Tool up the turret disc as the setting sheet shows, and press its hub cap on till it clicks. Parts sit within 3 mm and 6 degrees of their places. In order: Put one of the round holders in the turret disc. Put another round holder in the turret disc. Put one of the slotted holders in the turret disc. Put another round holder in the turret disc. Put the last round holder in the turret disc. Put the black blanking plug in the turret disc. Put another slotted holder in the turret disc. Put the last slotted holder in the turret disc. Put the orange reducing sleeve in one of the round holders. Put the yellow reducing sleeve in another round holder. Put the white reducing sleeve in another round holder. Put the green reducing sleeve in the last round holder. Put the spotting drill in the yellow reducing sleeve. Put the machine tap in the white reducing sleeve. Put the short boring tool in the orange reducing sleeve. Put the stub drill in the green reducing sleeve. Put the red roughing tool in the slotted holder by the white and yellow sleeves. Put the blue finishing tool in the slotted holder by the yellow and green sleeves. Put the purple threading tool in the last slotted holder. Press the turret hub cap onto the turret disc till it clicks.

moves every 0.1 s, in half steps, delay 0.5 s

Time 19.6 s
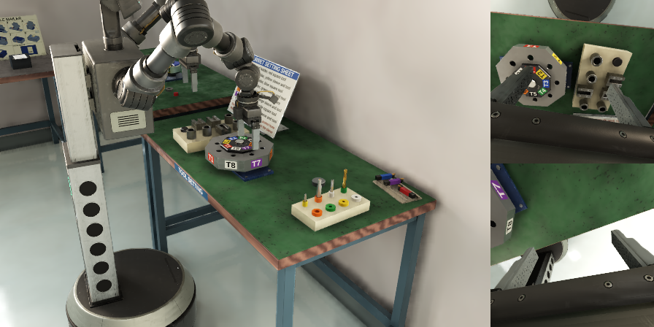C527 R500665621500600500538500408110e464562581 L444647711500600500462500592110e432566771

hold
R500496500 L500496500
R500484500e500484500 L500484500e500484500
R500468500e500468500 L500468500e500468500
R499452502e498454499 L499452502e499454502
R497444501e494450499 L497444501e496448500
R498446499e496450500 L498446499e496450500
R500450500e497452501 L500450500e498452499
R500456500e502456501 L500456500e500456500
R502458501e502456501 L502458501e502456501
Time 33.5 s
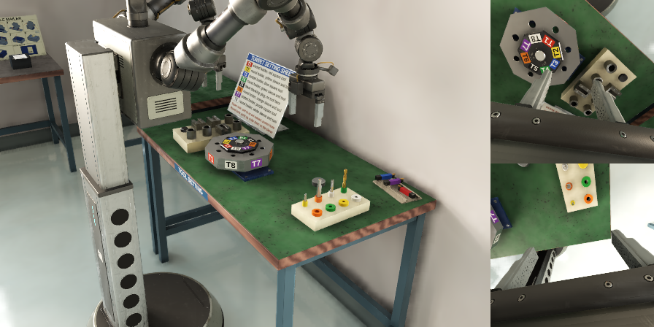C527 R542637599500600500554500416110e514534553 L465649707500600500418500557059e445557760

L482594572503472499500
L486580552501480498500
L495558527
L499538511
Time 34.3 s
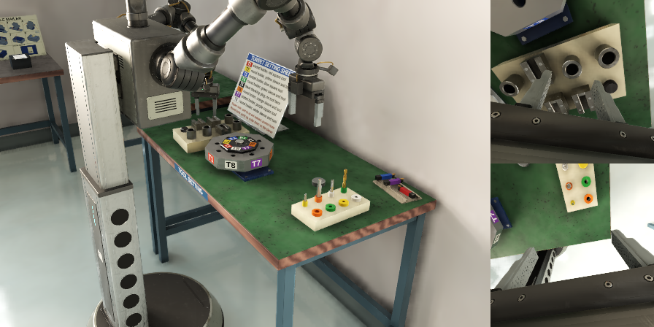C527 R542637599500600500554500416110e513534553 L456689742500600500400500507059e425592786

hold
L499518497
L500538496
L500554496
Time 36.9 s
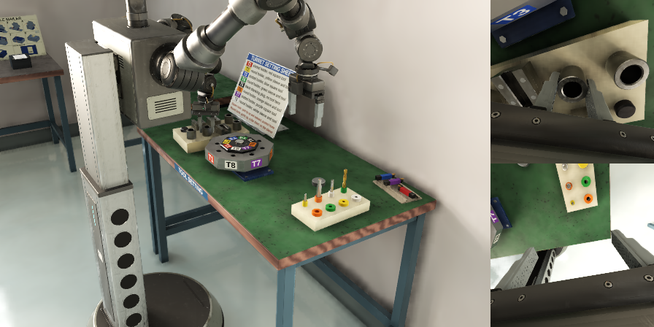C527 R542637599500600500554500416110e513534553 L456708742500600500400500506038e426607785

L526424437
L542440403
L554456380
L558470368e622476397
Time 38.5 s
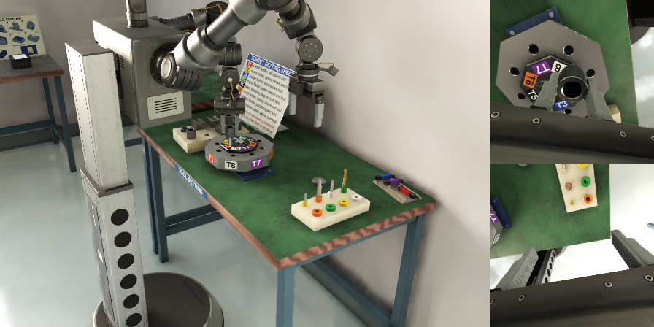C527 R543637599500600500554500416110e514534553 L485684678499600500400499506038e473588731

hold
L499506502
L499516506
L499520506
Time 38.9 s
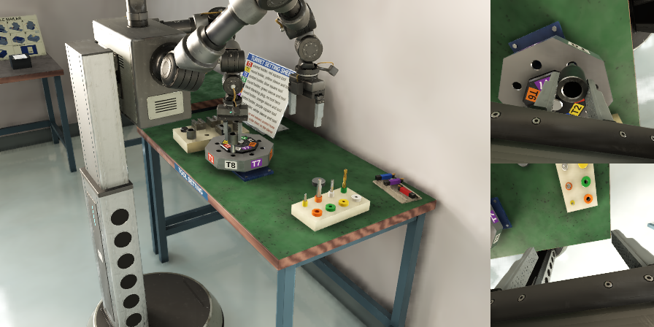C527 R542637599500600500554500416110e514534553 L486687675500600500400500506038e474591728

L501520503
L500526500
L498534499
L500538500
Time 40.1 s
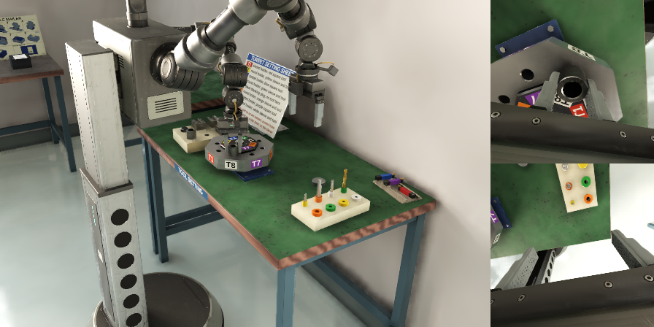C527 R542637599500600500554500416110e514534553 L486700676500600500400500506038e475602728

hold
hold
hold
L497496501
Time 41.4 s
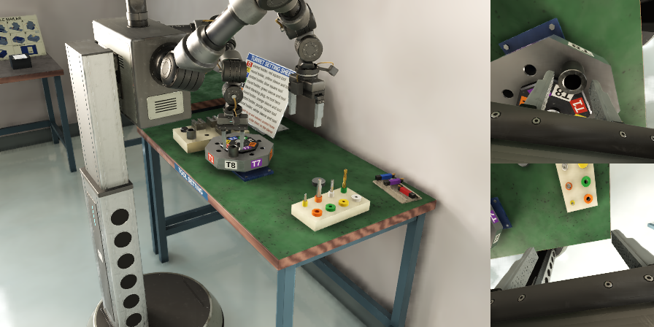C527 R542637599500600500554500416110e514534553 L486695677500600500400500505053e474597729

L503498644500462500500
L504496647500462500500
L504498647500464500500
L503502644502468501500
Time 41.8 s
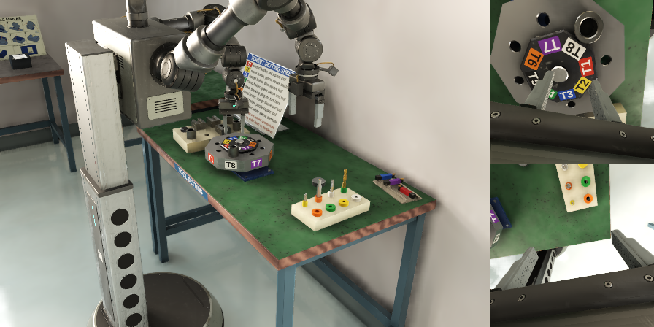C527 R542637599500600500554500416110e514534553 L487687697500600500400500491053e466591747

L503508635502474501500
L502518612500480500500
L501528584500486500500
L502532548
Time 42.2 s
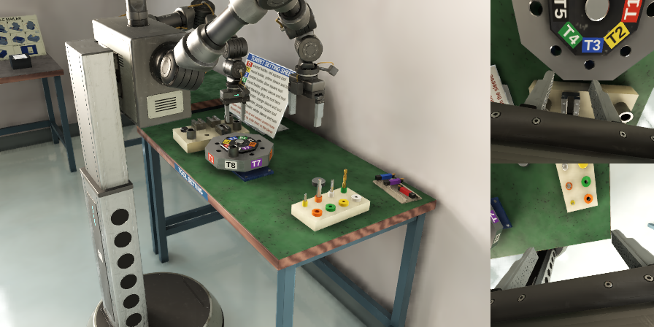C527 R542637599500600500554500416110e514534553 L487687726500600500406500466053e451589767

L501528519
L501518503503498499500
hold
L500500500
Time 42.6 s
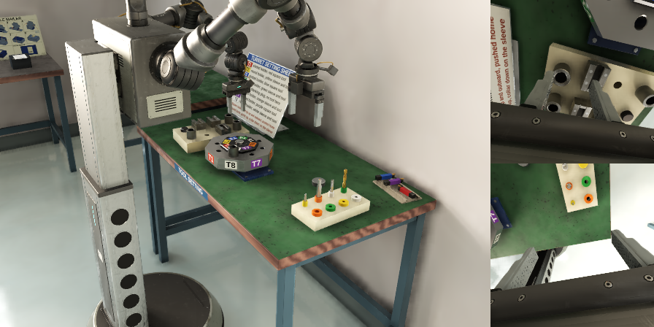C527 R542637599500600500554500416110e514534553 L488688753500600499414500449053e440590777

hold
hold
hold
L499518497
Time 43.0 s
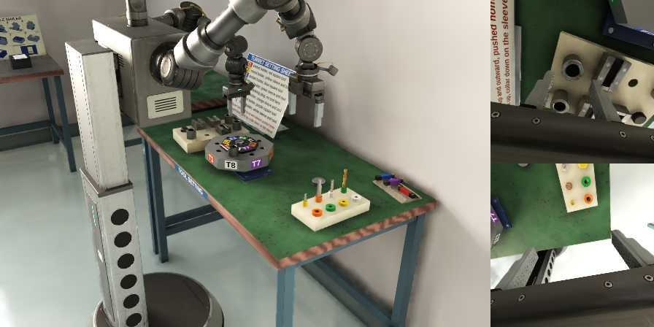C527 R542637599500600500554500416110e514534553 L488694759500600500416500446053e439594778

L499538497
L499556497
L499560497
L499548497
L500532500
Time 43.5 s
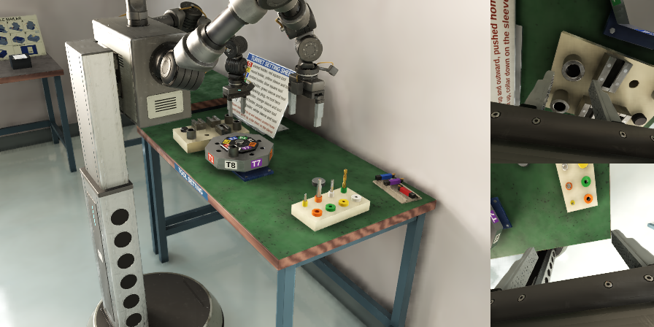C527 R542637599500600500554500416110e514534553 L488694759500600500416500446053e439594778

hold
L498506499
hold
L498500499498500499460
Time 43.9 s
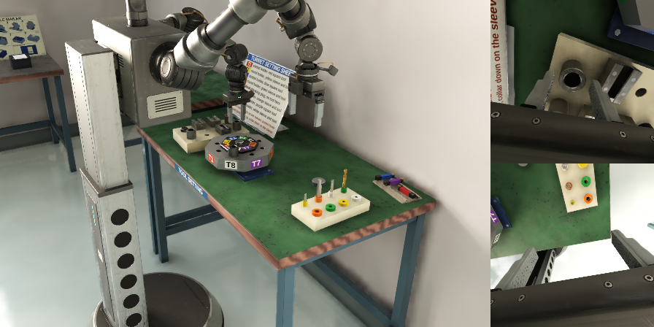C527 R542637599500600500554500416110e514534553 L488704759500600500416500446053e440600777

L500498500498500499460
L500500500500500500460
L500500500500500500461
hold
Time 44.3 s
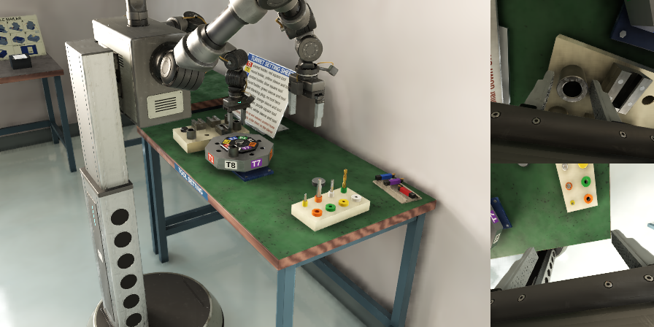C527 R542637599500600500554500416110e514534553 L488708759500600500416500446053e441603776

hold
hold
hold
L500484500
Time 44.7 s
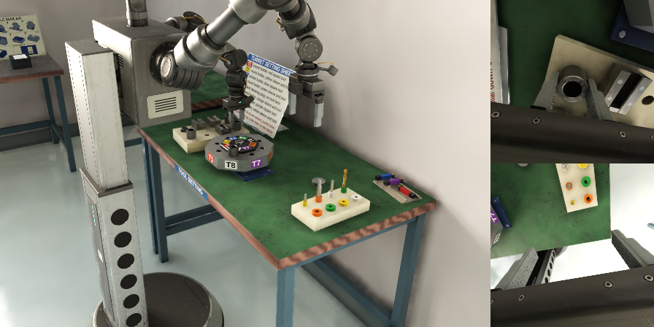C527 R542637599500600500554500416110e514534553 L488708759500600500416500446039e440603776

L500468500
L500444500
L503428495
L511418470
L522422441e529444475
L536438406
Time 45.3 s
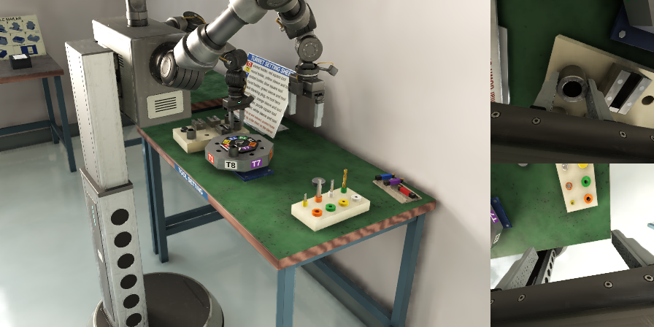C527 R542637599500600500554500416110e514534553 L488707759500600500416500446039e440603777

L546454382
L551470369
L552478367
L549484368
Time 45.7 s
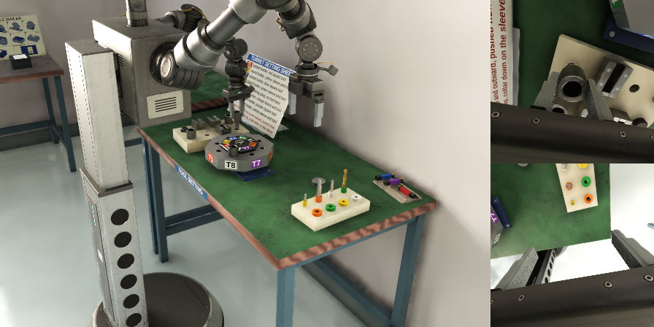C527 R542637599500600500554500416110e514534553 L488695757501600500416500446039e439595777

L549484368
L551488369
L547494376
L539506396
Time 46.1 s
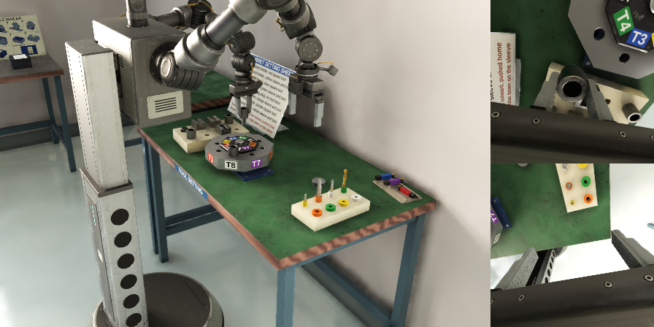C527 R543637599500600500554500416110e514534553 L497685735500600500416500446039e452589766

L530518421
L517524455
L508524481
L502514496
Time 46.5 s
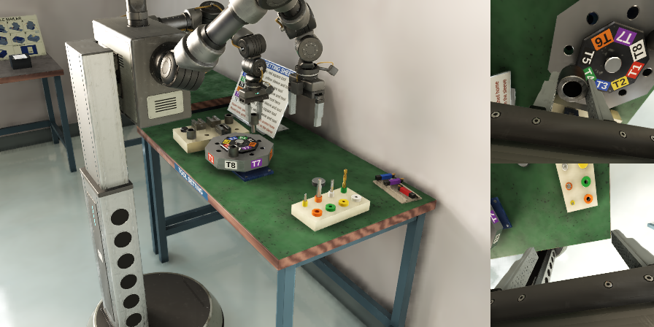C527 R542637599500600500554500416110e514534553 L507682710500600500416500446039e466589747

hold
hold
hold
hold
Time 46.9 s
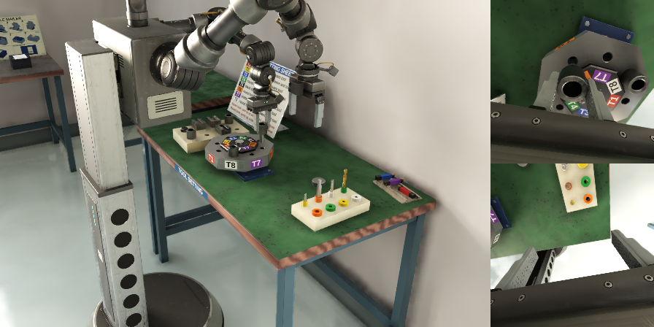C527 R543637599500600500554500416110e514534553 L514685693500600500416500446039e473593732

L499506502
L498514504
L497520501
L500520500
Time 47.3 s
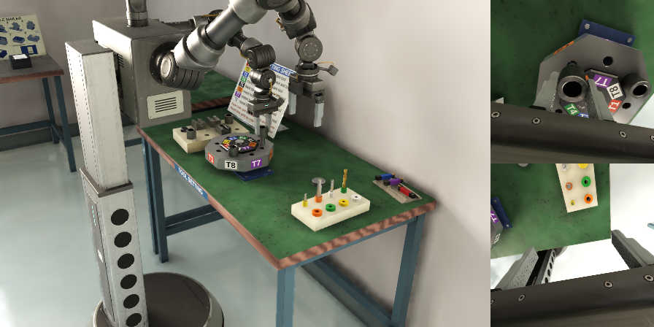C527 R542637599500600500554500416110e514534553 L514687692500600500416500446039e474594731

L500526500
L500532500
L498536499
L498536499
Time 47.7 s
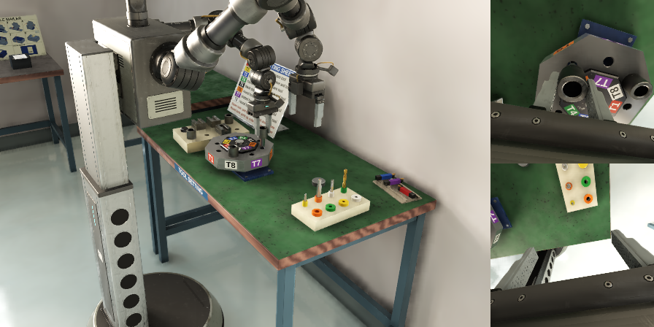C527 R542637599500600500554500416110e514534553 L514689692500600500416500446039e474595731

L500526500
L500514500
hold
L498500499
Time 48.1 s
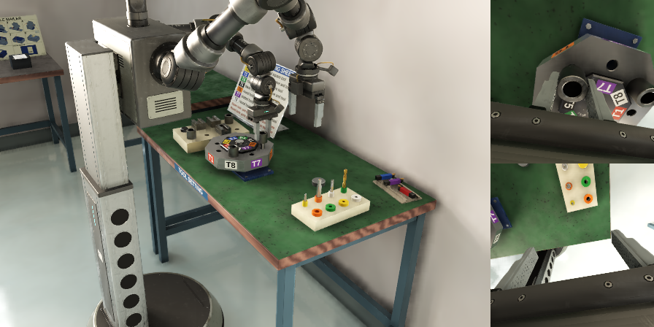C527 R542637599500600500554500416110e514534553 L514695692500600500416500446039e474600730

hold
hold
L500500500500500500514
hold
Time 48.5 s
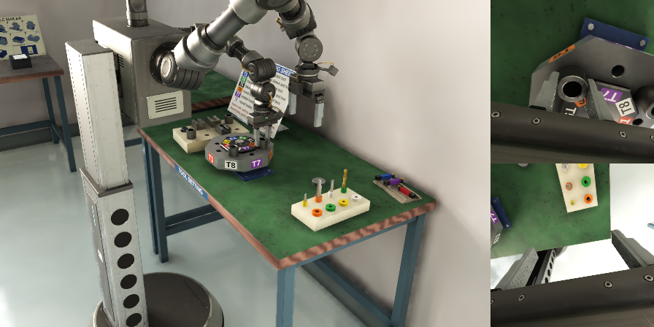C527 R543637599500600500554500416110e514534553 L514700692500600500416500446039e474603730

hold
hold
hold
hold
L497492501
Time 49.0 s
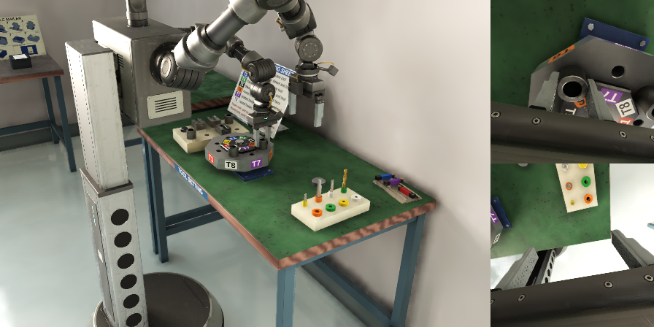C527 R542637599500600500554500416110e514534553 L514700692500600500416500446039e474603730

L497476501
L494458508
L483444523500502500500
L463446553500504500512
L439460585499504502500
L422480610499504502500
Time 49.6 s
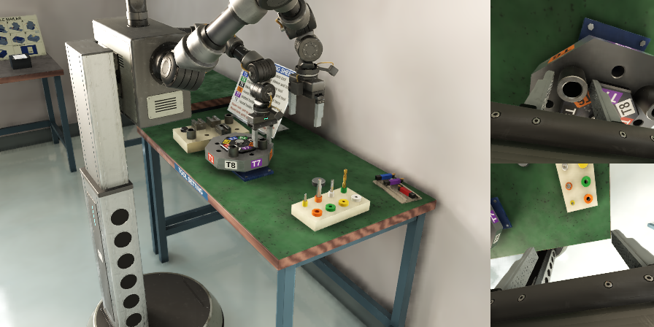C527 R542637599500600500554500416110e514534553 L514700692500600500416500446053e474603730

L413492622499506502500e428480616
L411500622500506500500e417484615
L412502621500506500500e410488606
L412502619502506501500e405490599
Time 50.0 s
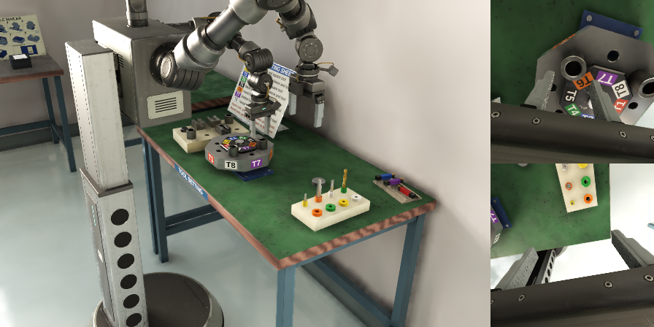C527 R543637599500600500554500416110e514534553 L509689699501600500415501447064e469594742

L413508617501506503500e401492590
L423516604
L437528585499502502500
L459534555500502500500
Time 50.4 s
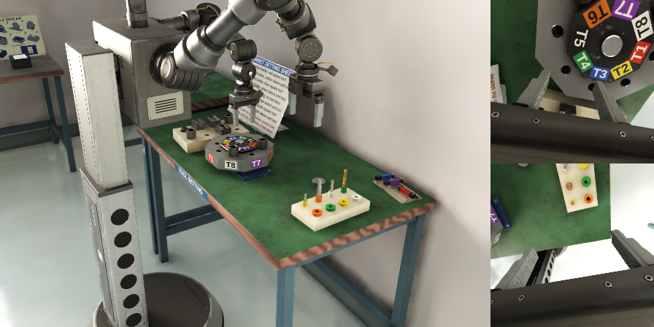C527 R542637599500600500554500416110e513534553 L494688719501600500413500450065e458591760

L481532528
L494524508
hold
hold
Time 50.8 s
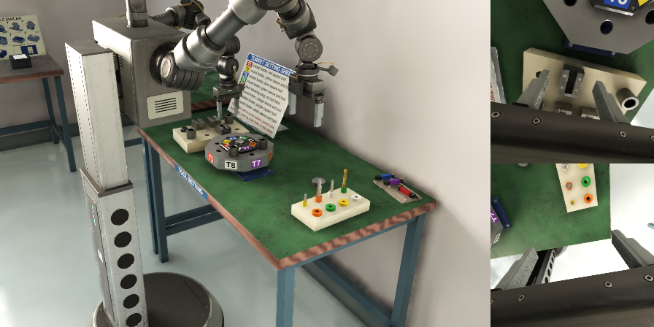C527 R542637599500600500554500416110e514534553 L478689742500600500412500453065e438590778

hold
hold
L502516501
L503536499
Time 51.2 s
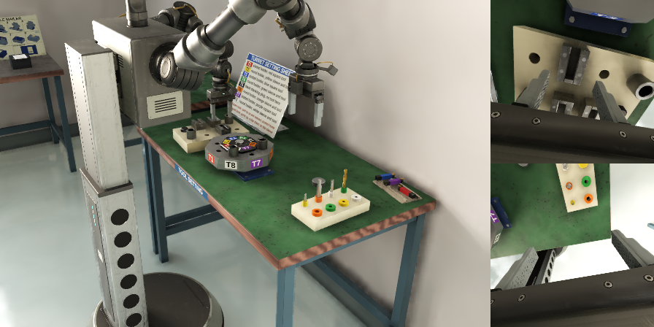C527 R542637599500600500554500416110e514534553 L472696750500600500411500454065e431595783

L501552498
L503554499
L500544500
L500530500
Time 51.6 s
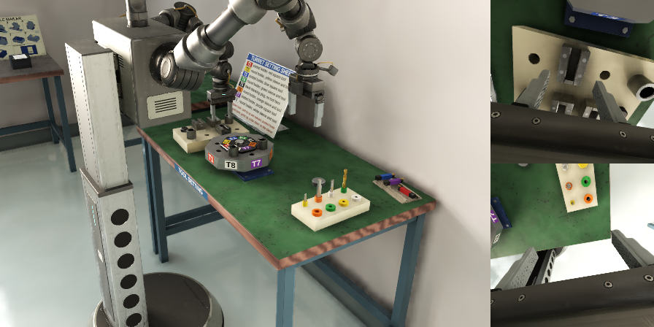C527 R542637599500600500554500416110e514534553 L472696750500600500411500454065e432595782

L500514500
hold
hold
L500500500500500500460
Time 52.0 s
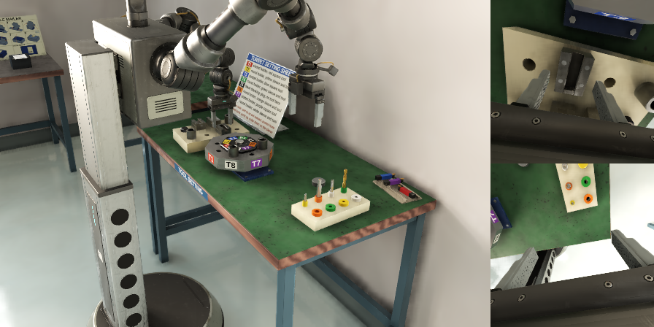C527 R542637599500600500554500416110e514534553 L473706749500600500411500454065e433603781

L500500500500500500460
L500500500500500500460
L498498499500500500460
L498498499500500500490
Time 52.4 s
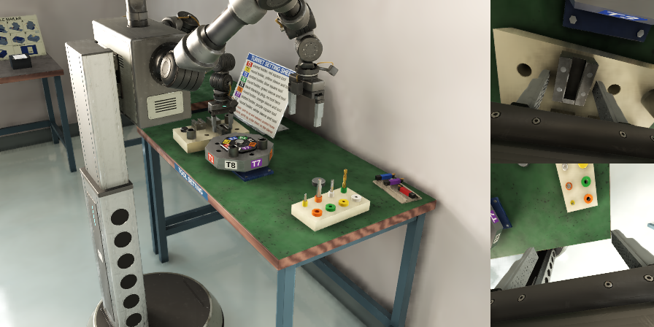C527 R542637599500600500554500416110e514534553 L473709749500600500411500454065e434604781

L500498500500500500490
L500498500500500500490
hold
hold
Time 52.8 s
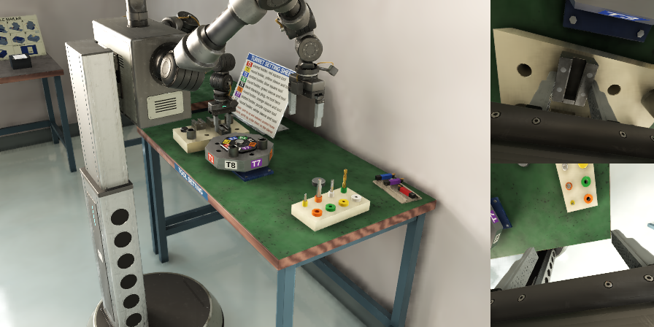C527 R542637599500600500554500416110e514534553 L473709749500600500411500454045e434604781

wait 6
L500480500
L500460500
L501436498
L503420490
L517412459e521436486
L530420426500498500500e552444462
L547436389e580458438
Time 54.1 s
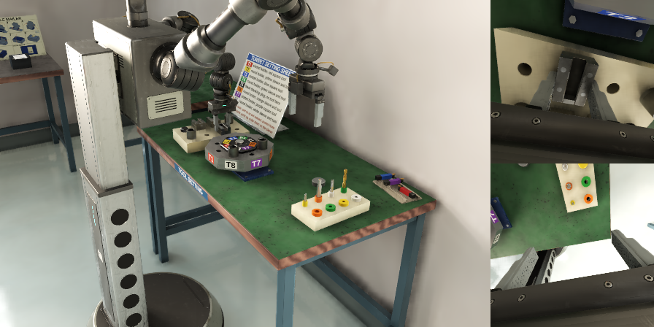C527 R543637599500600500554500416110e514534553 L473707749500600500411500454045e433604781

L556454369500498500500e594476421
L560468360500496500500e600486404
L560474360e597488393
L559478359500496500500
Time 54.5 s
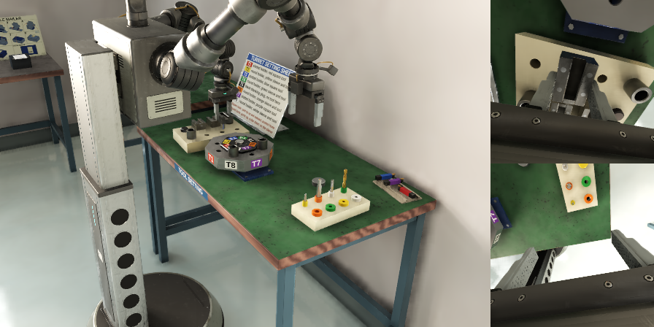C527 R542637599500600500554500416110e514534553 L474692745500600500411500454045e434594781

L558480361
L558486361498496499500
L557494367
L548510387
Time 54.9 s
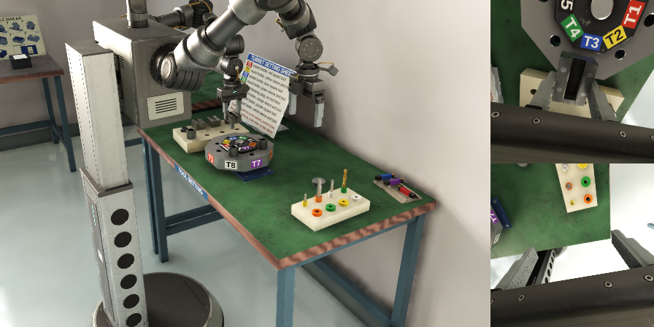C527 R543637599500600500554500416110e513534553 L486684720500600500412500452045e451588766

L535526417
L520532454
L508528481
L501516498
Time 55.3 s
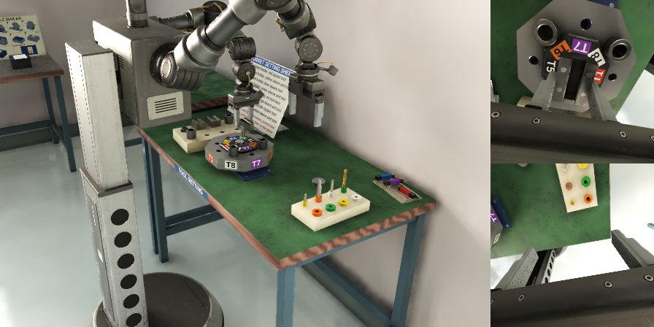C527 R543637599500600500554500416110e513534553 L498681692500600500414500449045e468587743

L499504502500498500500
hold
L499496502500500500500
hold
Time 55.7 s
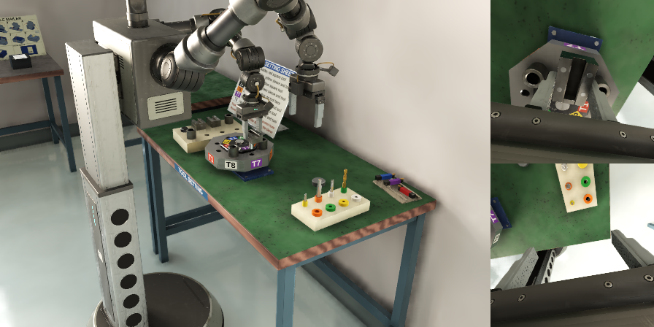C527 R543637599500600500554500416110e513534553 L504686677500600500414500449045e475592725

hold
L499506502
L499516502
L500520500
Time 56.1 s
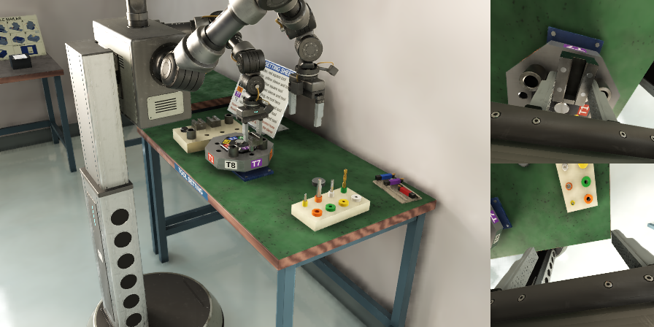C527 R543637599500600500554500416110e513534553 L504688677500600500414500449045e476594724

L500520500
L500524500
L498530499
L498536499
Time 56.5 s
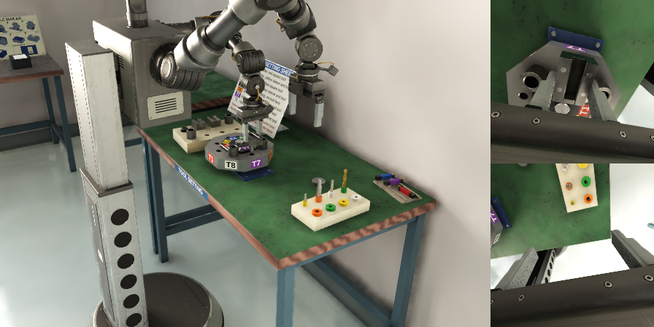C527 R542637599500600500554500416110e513534553 L504689677500600500414500449045e476595725

L500534500
L500524500
L500512500
L498504499
